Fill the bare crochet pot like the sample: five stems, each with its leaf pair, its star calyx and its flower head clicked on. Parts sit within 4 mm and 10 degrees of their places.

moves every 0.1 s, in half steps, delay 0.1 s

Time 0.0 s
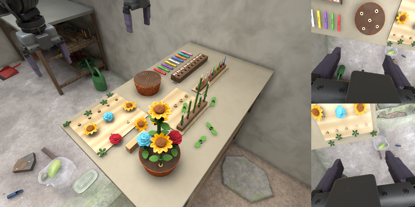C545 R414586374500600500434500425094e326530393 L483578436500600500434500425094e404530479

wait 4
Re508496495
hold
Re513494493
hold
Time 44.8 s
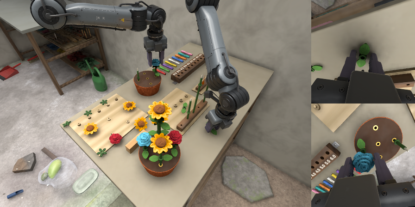C545 R501618428500600500405500468060e418548398 L559653357493598519406500465022e541543414

hold
hold
hold
L500500500500500500493
L500500500500500500504
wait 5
R500496500e506496498 L500496500e496494498
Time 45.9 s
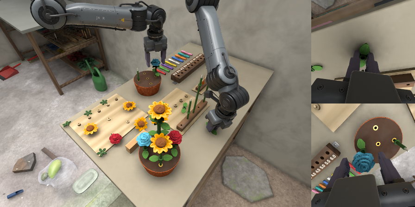C545 R501618428500600499405500468064e418548398 L559653357493598519406500465017e541543414

R500484500e506482498 L500482500e496482498
R502466500e502468500 L500466498e498468502
R500454502e498460504 L500456500e498462506
R500452500e498460504 L500450502e497462508
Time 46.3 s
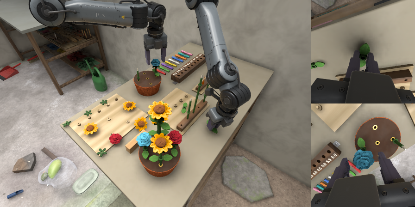C545 R501612428500600499405500468064e418542397 L559647357493598519406500465017e541538414

R498456500e498460502 L500454500e496462504
R500464500e500460500 L500464500e500460498
R500478500e504462496 L500478500e505458488
hold
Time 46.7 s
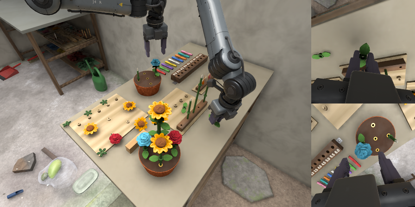C545 R501603428500600500405500468064e418533397 L559638357493598519406500465017e541529414

hold
hold
hold
hold
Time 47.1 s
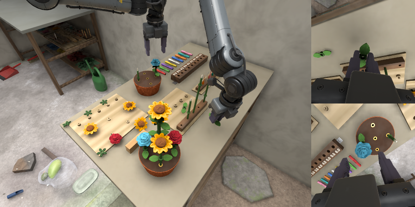C545 R501603428500600499405500468064e419533397 L559638357493598519406500465017e541528413

R483500489 L500480500
R464504479500498500496 L500454500
R441516465 L500428500
R426526454500496500493 L500410500
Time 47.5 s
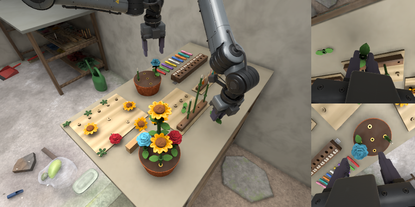C545 R494605424500600500406500467062e411531394 L560628357493598519406500465017e539530421

R418532449500496500500 L488402503
R418534449500496500497 L473404508
R418536451500496500500 L449420518
R418538451500496500500e444468454 L428438524
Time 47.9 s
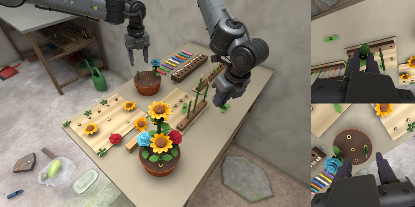C545 R478611414500600500407500464054e396526386 L556610358493598519406500465017e540532433

R416538451500496500500e448466452 L412460533
R416536449500496500495e449464460 L409478540
R418538451e451464468 L407492546500498500500
R418538451500496500500e458466471 L408500550
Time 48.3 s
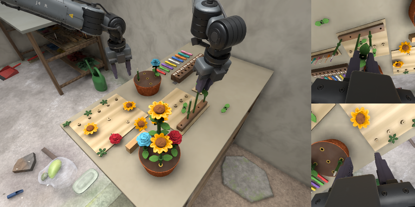C545 R457621401500600500408500462049e385518377 L534602367494598519406500465017e540533443

R418538449500496500500e460466475 L412508553502498502500
R418540451500496500500e464468481 L414512557
R418542451e471472484 L417516561
R420542452500496500497e475476486 L421518567500498500500
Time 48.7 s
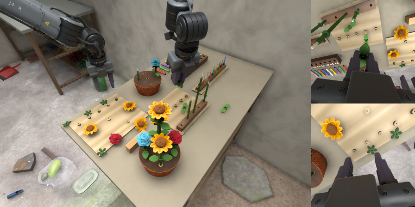C545 R441628391500600499409500459049e377512372 L517604378493598519407500464017e537532452

R422542452e481480490 L428520570
R426542456502496500500 L432520572
R445536468 L434518578
R466528479 L436518579500498502500
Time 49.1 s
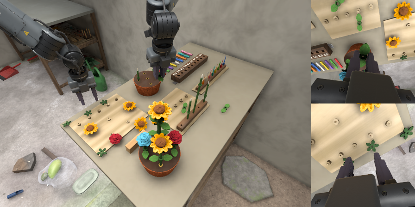C545 R424638381500600500410500457046e374509371 L500608393493598519407500463017e535530462

R485516491 L442518581
L446516579
L461512561
L475508542
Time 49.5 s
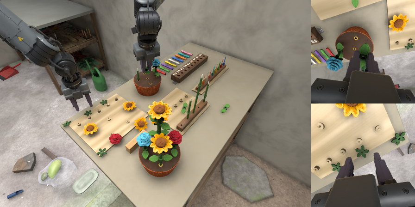C545 R421641379500600500410500456046e375509371 L488612411492598519407500463017e532527471

L490504521
hold
hold
hold
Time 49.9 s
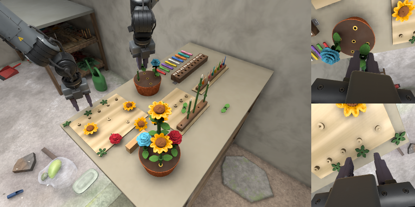C545 R421641379500600500410500457046e375509371 L486613415492598519407500463017e531526472

L489496509
L477496516
L472502520
L474510520
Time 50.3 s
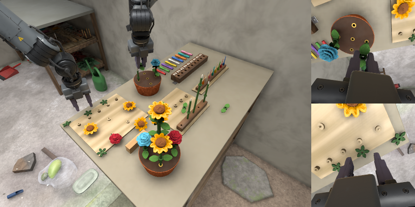C545 R421641379500600500410500457046e375509371 L482613417492598519407500463017e531526473

L483526513
L492538505
L498534500
L500524500
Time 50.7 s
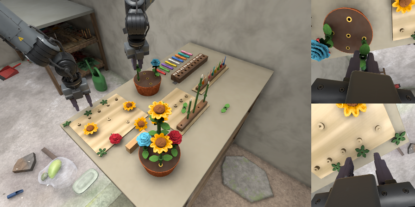C545 R421641379500600500410500457046e375509371 L479619419492598520407500463017e525525473

hold
L500502502
L500500500
hold
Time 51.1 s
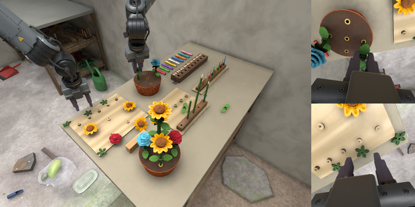C545 R421641379500600500410500457046e375509371 L479621419492598519407500463017e524525473

R500502500 L500502500
R500514500 L500510500
R502528502498498500500 L500518500
R502538502 L500520500
R500540504 L500520500
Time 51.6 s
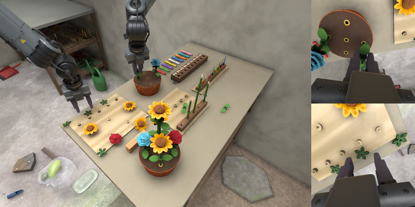C545 R422645379500600500410500456046e378512372 L479624419492598519407500463017e522525472

R500532500500500498500 L500520500
R500522500 L500518500
R500512500 L500516500
L500514500
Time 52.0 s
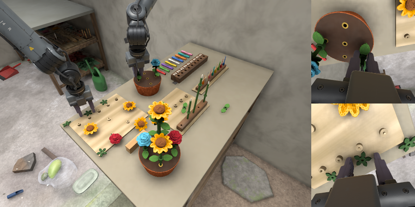C545 R422651380501600500410500456046e382515374 L479628419492598519407500463017e521525471

R500502500 L500510500
hold
L500500500
R500500500500500500484 L500500500500500500513
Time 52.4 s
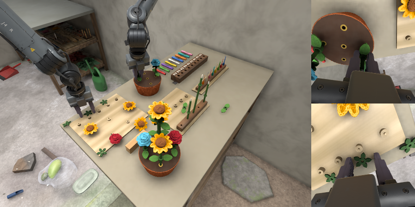C545 R422652380501600499410500456046e382516374 L479630419492598519407500463017e520525471

hold
hold
hold
hold
hold
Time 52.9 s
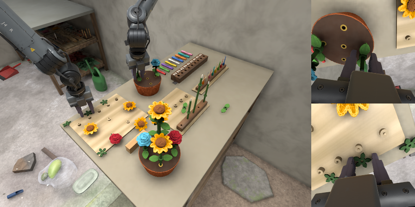C545 R422652379501600499410500456036e382516374 L479630419492598519407500463030e520525471

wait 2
R500500500500500500493
R500500500500500500504
hold
R504488502 L500488500
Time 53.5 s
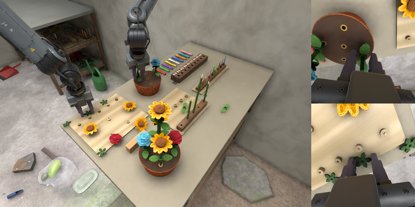C545 R422652380501600499410500456035e382516374 L479629419492598519407500463030e520525471

R511470507e485486489 L500470500
R525456516500498500500e483482487 L500446498
R548446528e487488493 L502420498500502498500
R569444538500498500500 L518414495498510500500
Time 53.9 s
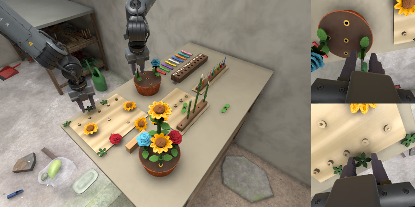C545 R428643383501600499411501455035e379512372 L479618419492598519407500463030e526525473

R576448544500496500500 L541428487496520502500
R580452546500496500500 L564448477494528502497
R582454545500496502500e527520506 L578468470492532503500
R584458547500496500500e535524507 L586484467492534503500
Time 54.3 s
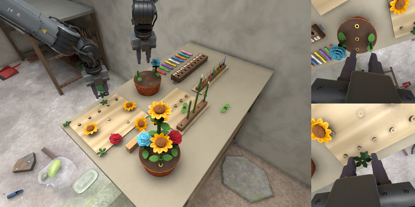C545 R445631393500600499412500452035e382515373 L492605414493599516402496482030e544527473

R582458547500496500500e537526513 L588496467492534503500
R580458548e540530519 L588502467492534501500
R580460548500496500500 L586506469492534501500
R582460547500496500500 L588510467492534501500
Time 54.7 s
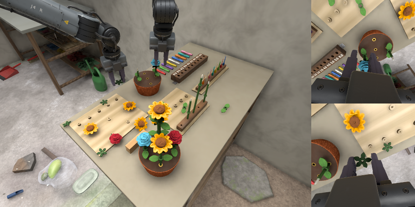C545 R463622404501600499414500450035e390521377 L511605407496599511401495508027e547524479

R580460546500496500500 L586512467492534501500
R568464541 L585510465492534501497
R548474528500498500500 L586512469492534501500
R528486518 L584512467492534499500
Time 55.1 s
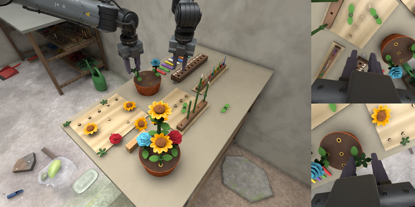C545 R478614413501600500415500448035e399527384 L531608400497600507406495535027e540523481

L584512467492534499500
R502500500 L586512467494534498500
L582512469494532498500
L572508472494528497500
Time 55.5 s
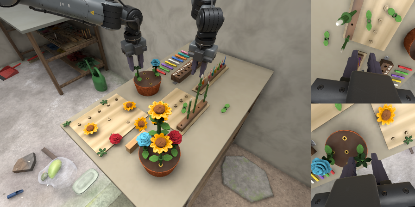C545 R479614413501600500415500448035e400527385 L549611393499600502419498558024e536525476

L551506482496520498500
L531504487498512498500
hold
hold
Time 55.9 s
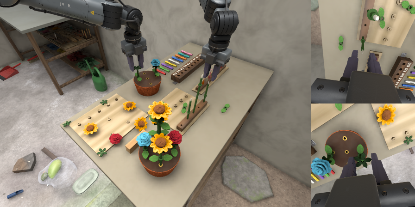C545 R479614413501600500415500448035e400527385 L557612390500600500425500566024e537526473

L500500500
hold
R499498510
R498492526
R498498530
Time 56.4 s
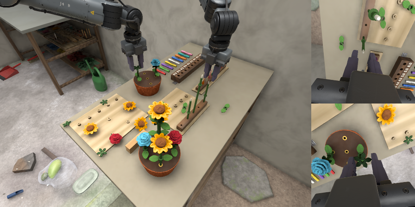C545 R479613415500600500415500448035e400527385 L557612390500600500425500566024e537526473

R500516520e517504491
R501528508e519504490
R500528502e516502495
R498518502
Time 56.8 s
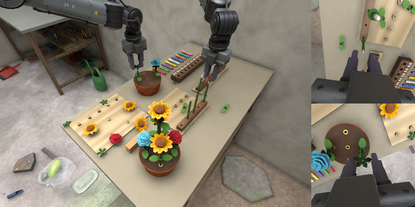C545 R479618419500600500415500448035e404528383 L557612390500600500425500566024e537526473

R500508500
hold
hold
R500502500 L500516500
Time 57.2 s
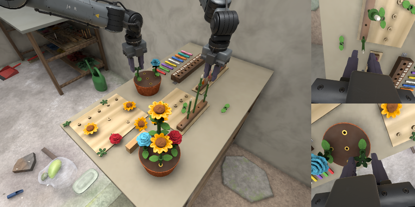C545 R479619419501600500415500448035e404528383 L557612390500600500425500566024e537526473

L500538500
R500504500 L500562502500500502500e500508480
R500504500 L500576502e502510474
R498504500 L498572500
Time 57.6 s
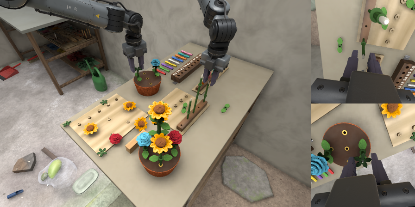C545 R479620419501600500415500448035e405528383 L557624390499600500425499566024e538528469

R500504500 L502558500
R500504500 L500542500
R500504500 L500526500
L500512502
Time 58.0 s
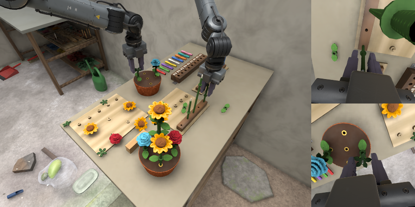C545 R479620419501600500415500448035e405528383 L557634390499600500425500566024e540530464

hold
L500500500
R500500500500500500511 L500500498500500500476
hold
hold
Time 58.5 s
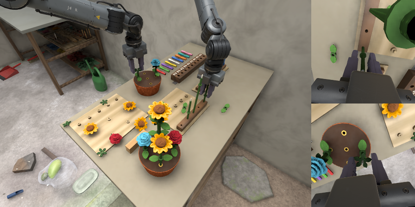C545 R479621419501600500415500448035e405528383 L557635390500600500425500566024e541530464

hold
hold
hold
hold
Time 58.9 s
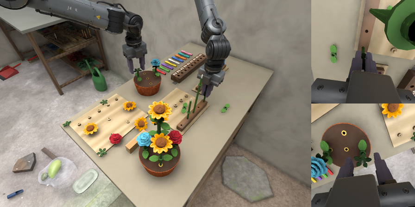C545 R479621419501600500415500448046e405528383 L557635390500600500425500566007e541530464

hold
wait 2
R500480500 L500482500
R500464494500502500503 L500460500
R492470473500506500500 L496434500
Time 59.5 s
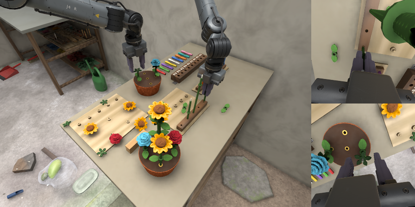C545 R479616418501600500414500449046e403528384 L557629390500600500425500566007e540529466

R485484445500512500506 L488418499
R479502419500516502500 L465416493500500500500
R478518405500520502509 L443424489
R476528402500522500500e480490496 L427438486
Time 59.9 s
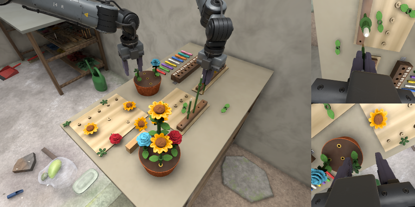C545 R474617400500600500408500461056e395526386 L548611389500600500425500566007e539526473

R476532402500522500503 L413452487
R478534399500520500500 L405466492
R476536404500520500504 L404476500
R476536404500522500500 L401486510
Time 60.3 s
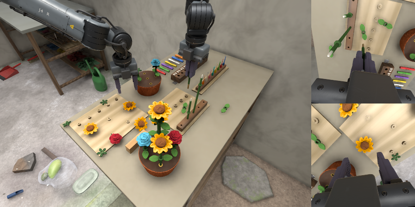C545 R470624381500600500403500474063e394525384 L530604387500600500425500566007e548526473

R476536402500522500500e512500477 L401492520
R478536403500520500500e518500470 L404496534
R478536403500520500500 L409500546
R478536405500520500500 L419506559
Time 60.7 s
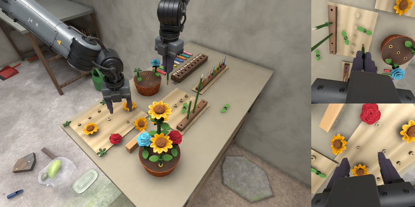C545 R464633356500600501400500492063e398525379 L506603396500600500425500566007e557527467

R478534409500520500500 L425508568
R484526429500516500500 L436510578
R488518453498510500500 L445512585
R494510478 L453514590e509500491
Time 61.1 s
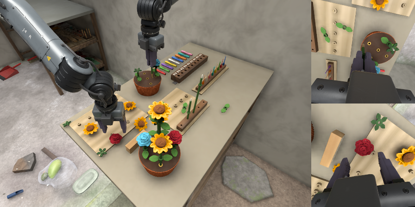C545 R461639342500600500400500502063e404525374 L493606413500600500425500566007e563527462

R497502492500502500500 L459518592
L467526591
L479532582
L485532559
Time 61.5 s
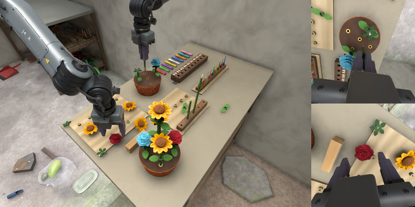C545 R461639342500600500400500503063e404525374 L486612432500600500425500566007e563527462

L491530533
L497518510
R500500500
hold
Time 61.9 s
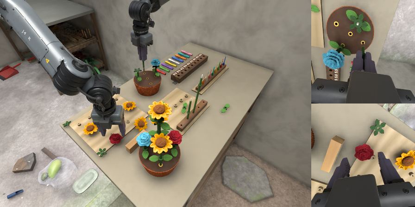C545 R461639342500600500400500503063e404525374 L486615435500600500425500566007e561527465

L500500500
L500502500
L500510500
L500520500
L500522500
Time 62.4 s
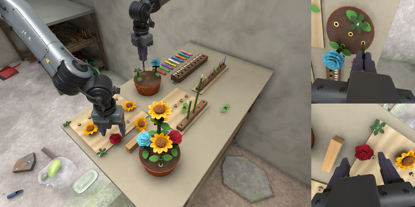C545 R461639342500600500400500503063e404525374 L486618435500600500425500566007e560527465

L500518500
L502510500
hold
hold
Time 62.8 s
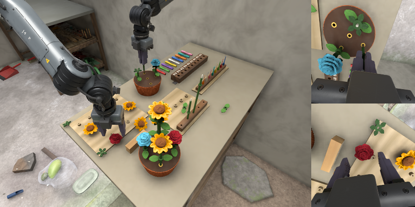C545 R461639342500600500400500503063e404525374 L486620435500600500425500566007e559527466

hold
R498514500500498502500 L500508500
R498530500 L500514500
R500538502 L500514500
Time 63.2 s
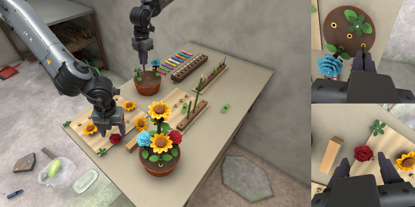C545 R460642342499600501400499502063e407526373 L486622435500600500425500566007e559527467

R500540500 L500514500
R500534500 L500514500
R500522500 L500510500
R500510500 L500506500
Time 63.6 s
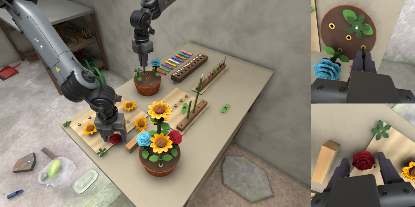C545 R461649342499600501400499502063e413527373 L486624434500600500425500566007e557527467

hold
R500500500
R500500500500500500474 L500500500500500500517
hold
hold
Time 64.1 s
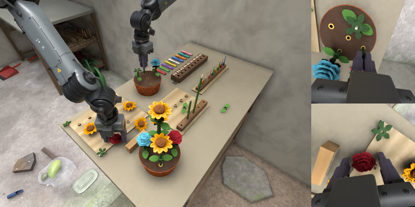C545 R460650342499600501400499502055e413527373 L486625435500600500425500566007e557527467

hold
hold
hold
hold
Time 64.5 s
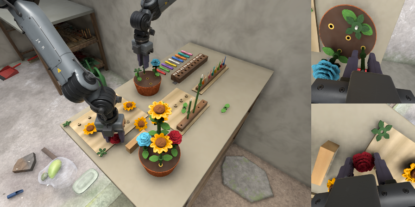C545 R460650342499600501400499502046e413527373 L486625435500600500425500566024e557527467

hold
R503484508500498500500 L500478500
R505464518500494500500e462494503 L500454500
R509454541500490500500 L500430500
R517450565500486500500 L500416498
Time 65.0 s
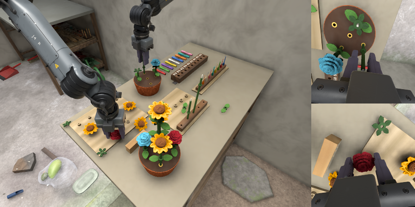C545 R462642349499600500400499496046e406526374 L486613434499600500425500566024e561527465

R523450580500482500500 L504424500
R523454584500480500500 L510444497
R523458584500482500500 L535472483
R523460588502482500500e481498518 L560494469500500498503
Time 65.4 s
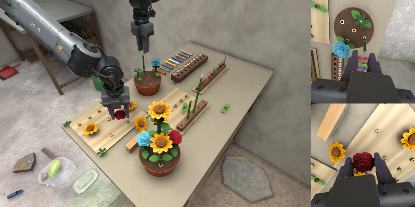C545 R467631367499600500402499482046e397525380 L491603432500600500425500566024e569527458

R527462588502480500500 L577512462
R523464586500480500500 L583522455
R523464590500482500500 L589528457
R523464590500482500500 L589532457
